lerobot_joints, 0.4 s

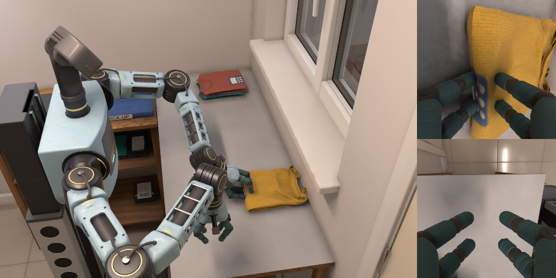R joints 84 71 -83 126 -91 93 54, 387 -259 142, 0 0 -100, -100 0 0, 28, tips 18 -22 131, 19 22 131, -19 22 131, -19 -22 131. L joints 79 15 -107 95 -145 72 97, 538 -6 27, 64 0 -76, 76 0 64, 17, tips 18 16 131, 19 -18 131, -19 -18 131, -19 18 131. Torso joints 649. Base. Camera 303 -994 1119, 9 76 -65, 99 -14 -3
{"right_j1.pos": 84.3, "right_j2.pos": 71.4, "right_j3.pos": -82.8, "right_j4.pos": 125.7, "right_j5.pos": -90.5, "right_j6.pos": 92.7, "right_j7.pos": 54.3, "right_grip.pos": 25, "right_thumb_x.pos": 18.4, "right_thumb_y.pos": -21.7, "right_thumb_z.pos": 130.8, "right_index_x.pos": 18.6, "right_index_y.pos": 22.1, "right_index_z.pos": 130.8, "right_middle_x.pos": -18.6, "right_middle_y.pos": 22.0, "right_middle_z.pos": 130.9, "right_ring_x.pos": -18.6, "right_ring_y.pos": -21.8, "right_ring_z.pos": 131.0, "left_j1.pos": 78.9, "left_j2.pos": 14.5, "left_j3.pos": -106.7, "left_j4.pos": 94.8, "left_j5.pos": -145.3, "left_j6.pos": 72.1, "left_j7.pos": 97.3, "left_grip.pos": 16, "left_thumb_x.pos": 18.4, "left_thumb_y.pos": 16.0, "left_thumb_z.pos": 131.2, "left_index_x.pos": 18.6, "left_index_y.pos": -17.7, "left_index_z.pos": 131.1, "left_middle_x.pos": -18.6, "left_middle_y.pos": -17.5, "left_middle_z.pos": 131.2, "left_ring_x.pos": -18.6, "left_ring_y.pos": 17.6, "left_ring_z.pos": 131.1, "t1.pos": 649.5, "forward.pos": 0.0, "left.pos": 0.0, "turn_left.pos": 0.0}

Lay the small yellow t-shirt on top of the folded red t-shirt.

{"right_j1.pos": 84.3, "right_j2.pos": 71.4, "right_j3.pos": -82.8, "right_j4.pos": 125.7, "right_j5.pos": -90.5, "right_j6.pos": 92.7, "right_j7.pos": 54.3, "right_grip.pos": 25, "right_thumb_x.pos": 18.4, "right_thumb_y.pos": -21.9, "right_thumb_z.pos": 130.9, "right_index_x.pos": 18.6, "right_index_y.pos": 21.4, "right_index_z.pos": 130.9, "right_middle_x.pos": -18.6, "right_middle_y.pos": 21.4, "right_middle_z.pos": 130.7, "right_ring_x.pos": -18.6, "right_ring_y.pos": -21.7, "right_ring_z.pos": 130.8, "left_j1.pos": 78.4, "left_j2.pos": 14.3, "left_j3.pos": -106.9, "left_j4.pos": 94.5, "left_j5.pos": -145.8, "left_j6.pos": 71.8, "left_j7.pos": 97.5, "left_grip.pos": 0, "left_thumb_x.pos": 18.4, "left_thumb_y.pos": 8.2, "left_thumb_z.pos": 131.3, "left_index_x.pos": 18.6, "left_index_y.pos": -10.2, "left_index_z.pos": 131.2, "left_middle_x.pos": -18.6, "left_middle_y.pos": -10.0, "left_middle_z.pos": 131.3, "left_ring_x.pos": -18.6, "left_ring_y.pos": 10.2, "left_ring_z.pos": 131.2, "t1.pos": 649.4, "forward.pos": 0.1, "left.pos": -0.2, "turn_left.pos": 0.0}
